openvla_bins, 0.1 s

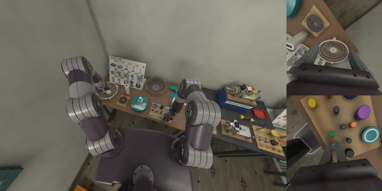R 202 214 904, -15 46 88, 56 -69 46, 18. L -334 -28 857, -7 38 92, -93 30 -19, 94. Base. Camera 900, 0 -55 -84

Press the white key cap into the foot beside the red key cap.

126 122 121 131 129 128 0 128 128 128 128 128 128 255 128 128 128
